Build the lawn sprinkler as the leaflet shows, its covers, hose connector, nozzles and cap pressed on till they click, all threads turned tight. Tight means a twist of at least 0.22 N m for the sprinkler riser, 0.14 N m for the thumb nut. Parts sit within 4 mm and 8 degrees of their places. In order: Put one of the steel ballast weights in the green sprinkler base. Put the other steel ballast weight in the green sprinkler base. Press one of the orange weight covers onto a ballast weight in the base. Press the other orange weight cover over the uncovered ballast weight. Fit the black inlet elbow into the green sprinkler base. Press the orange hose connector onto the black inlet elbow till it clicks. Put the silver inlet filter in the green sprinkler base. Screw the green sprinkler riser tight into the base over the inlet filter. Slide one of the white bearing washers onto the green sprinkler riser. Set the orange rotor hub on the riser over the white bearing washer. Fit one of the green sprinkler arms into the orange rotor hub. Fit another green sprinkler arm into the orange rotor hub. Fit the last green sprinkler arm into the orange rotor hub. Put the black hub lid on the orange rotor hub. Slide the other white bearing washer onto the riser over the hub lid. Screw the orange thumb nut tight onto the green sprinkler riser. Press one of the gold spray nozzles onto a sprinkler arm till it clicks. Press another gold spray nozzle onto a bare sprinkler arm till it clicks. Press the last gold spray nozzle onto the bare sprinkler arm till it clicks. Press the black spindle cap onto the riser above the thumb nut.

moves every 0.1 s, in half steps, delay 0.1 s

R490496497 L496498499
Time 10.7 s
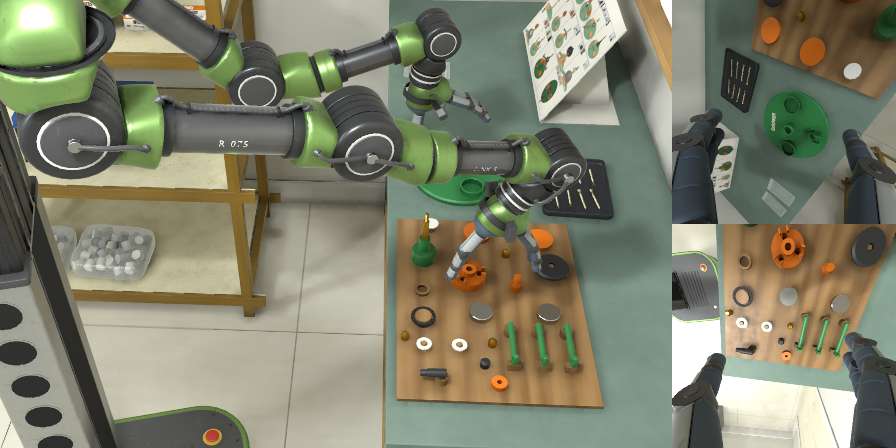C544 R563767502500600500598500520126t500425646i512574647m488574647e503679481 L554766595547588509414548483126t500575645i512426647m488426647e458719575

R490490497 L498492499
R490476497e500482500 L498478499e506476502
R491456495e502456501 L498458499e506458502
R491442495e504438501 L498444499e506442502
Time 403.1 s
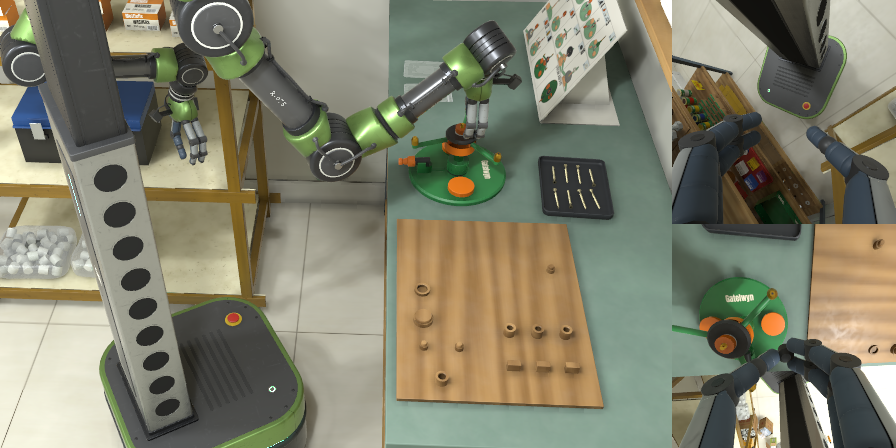C544 R566769604500600493506493400007t500487645i512511646m488510646e494752568 L409824649509592461437536569049t500534646i512468646m488467647e337741629

R499522587502480501500
R500532554
R498528524
hold
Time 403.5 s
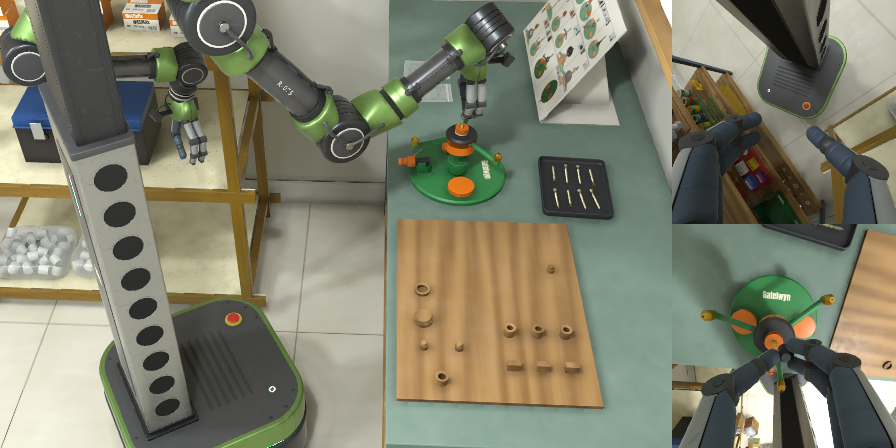C544 R567772621501600493519493402007t500487645i512511646m488510646e497749575 L409824649509592461437536569049t500534646i512468646m488467647e337741629

hold
hold
hold
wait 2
R499500498
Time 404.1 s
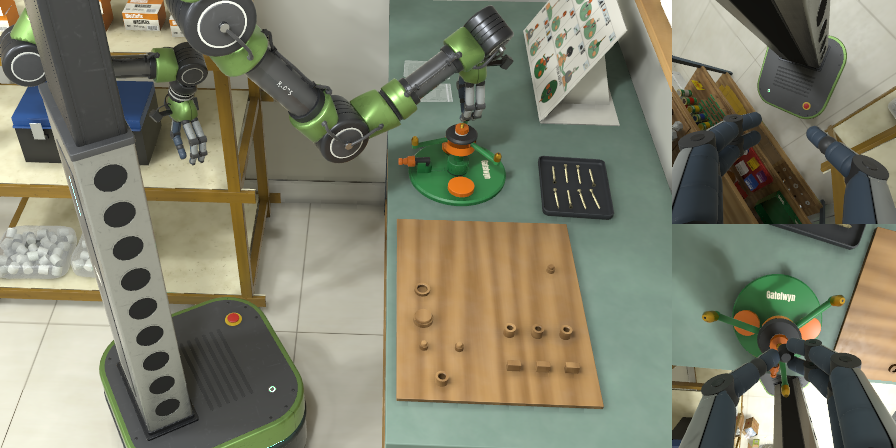C544 R567774622501600494519494402007t500487645i512511646m488510646e496749575 L409824649509592461437536569049t500534646i512468646m488467647e337741629

hold
hold
R499498498
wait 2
R493504504
R487510509499500498500
R485514510
R490514508
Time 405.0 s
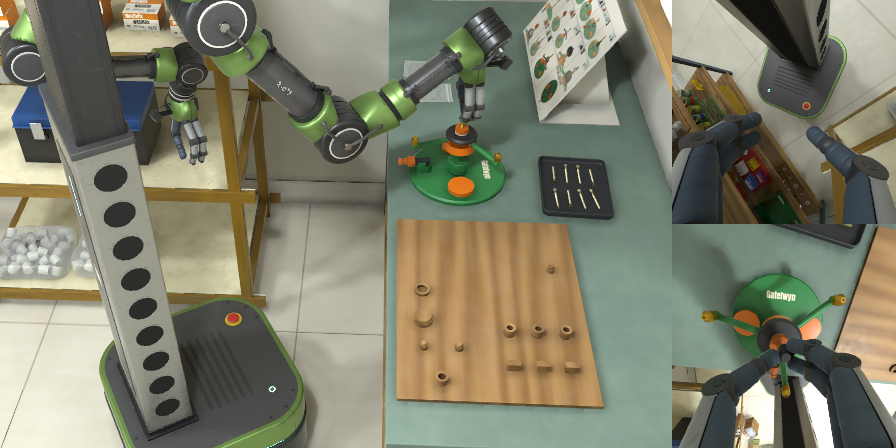C544 R566775622501600494519494402007t500487645i512511646m488510646e496750575 L409824649509592461437536569049t500534646i512468646m488467647e337741629

R495512503
R498510499
R498510499
R498512499
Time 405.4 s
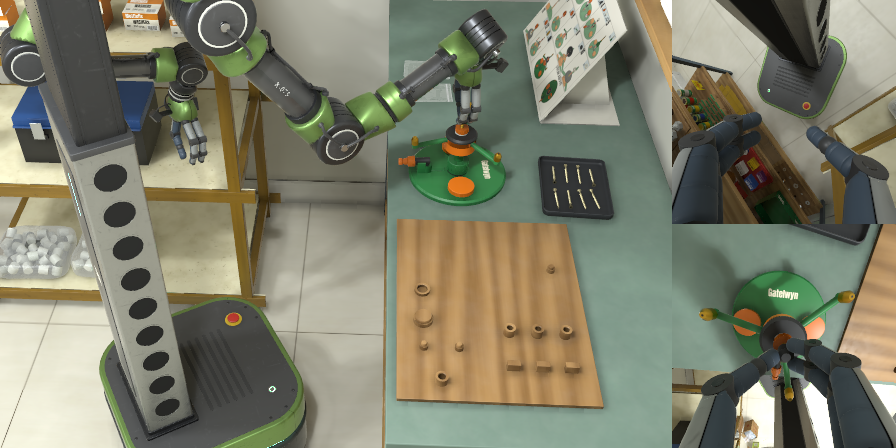C544 R565777623502600493519493402007t500487645i512511646m488510646e494751575 L409824649509592461437536569049t500534646i512468646m488467647e337741629

R498512499
R498510499
R498506499
hold
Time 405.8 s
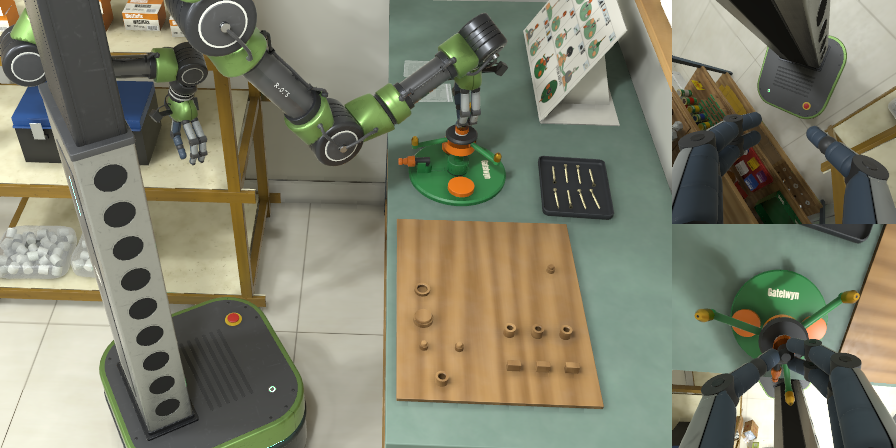C544 R565779623502600493519493402007t500487645i512511646m488510646e494751575 L409824649509592461437536569049t500534646i512468646m488467647e337741629

hold
hold
R499504498
R499508498
R499514498t500513495i500488495m500489496
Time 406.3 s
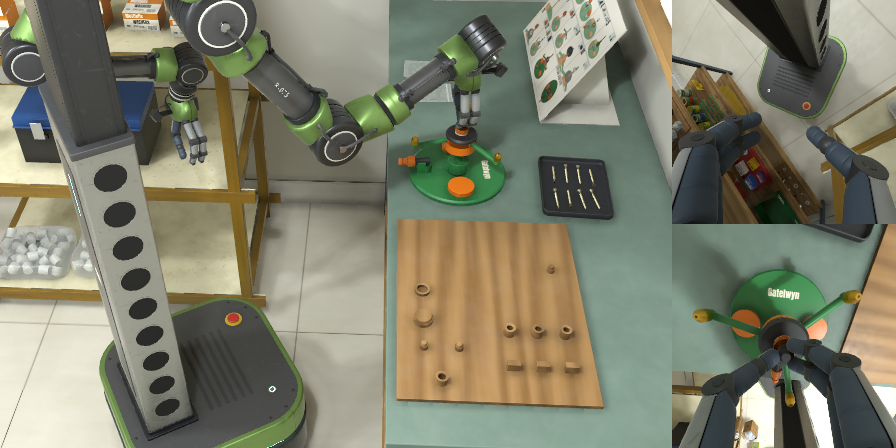C544 R565780623502600493519493402007t500487645i512511646m488510646e493751575 L409824649509592461437536569049t500534646i512468646m488467647e337741629

R499516498
R499520498
R501524498
hold
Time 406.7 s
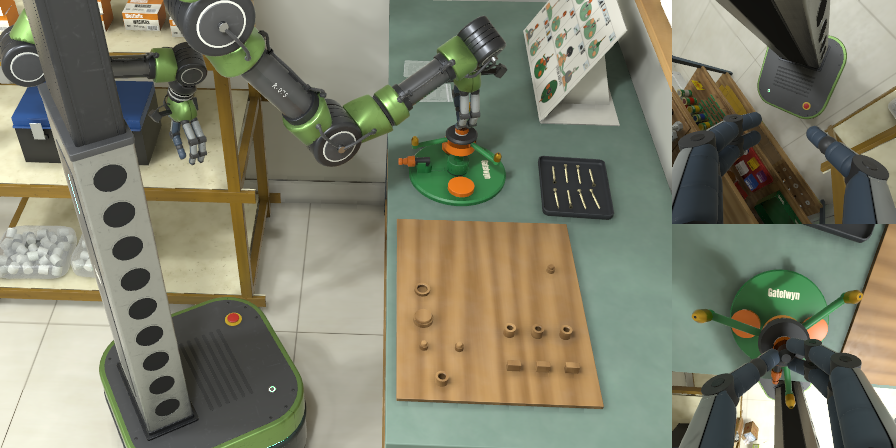C544 R565780623503600494519493402006t500487644i512511646m488510646e493751575 L408824649509592461438536569049t500534646i512468646m488467647e337741629

Rt500513495i500490496
hold
hold
hold
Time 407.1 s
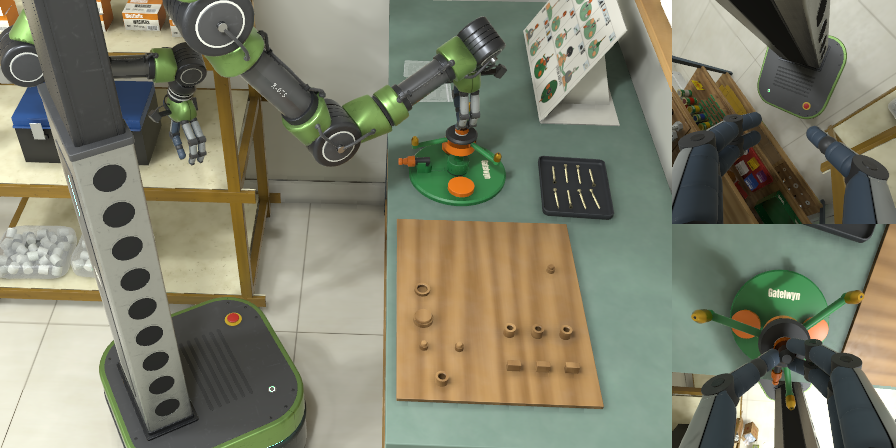C544 R565781623503600494519493402006t500488644i512511646m488510646e493751575 L408824649510592461438536569049t500534646i512468646m488467647e337741629

R499524498
R499528498
R499530498
hold
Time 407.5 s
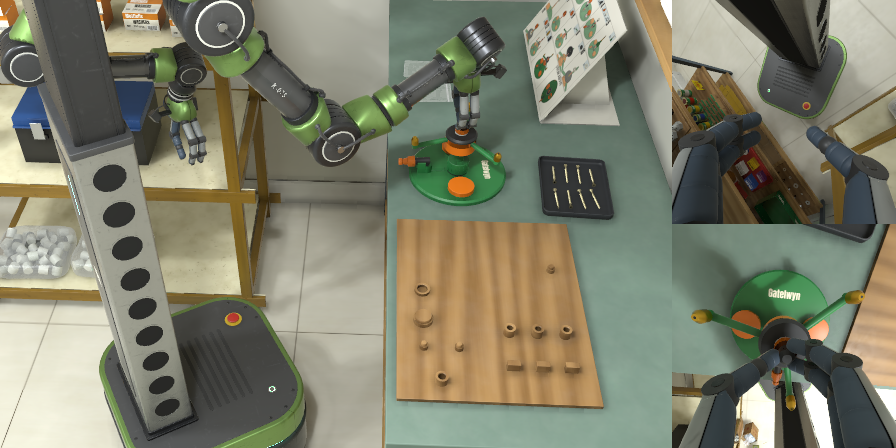C544 R565781623503600494519493402006t500488644i512512646m488510646e493751575 L408824649510592461438536569049t500534646i512468646m488467647e337741629

hold
hold
hold
R501520498
R499512498t500510496i500491497m500490497
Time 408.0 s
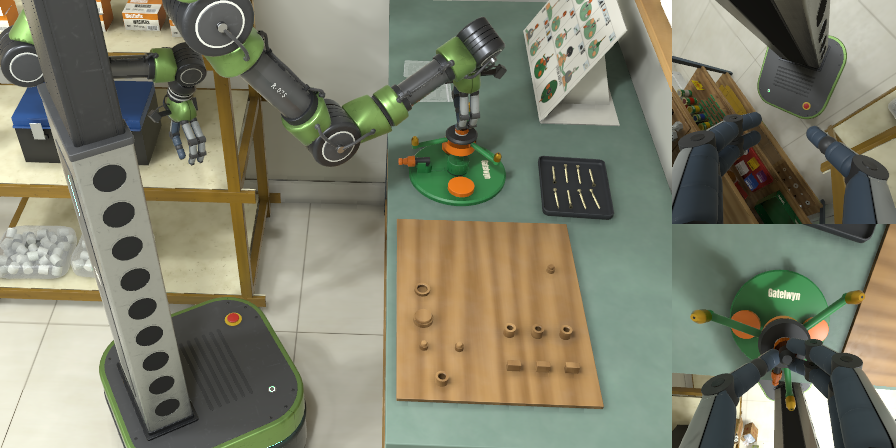C544 R565781623503600493519493402006t500488644i512512646m488510646e493751575 L408824649510592461438536569049t500534646i512468646m488467647e337741629

R499504498m500491497
R499496498t500507498i500493498m500493498
R499494498t500502499i500497499m500497499
R499494498t500499500i500500499m500500499
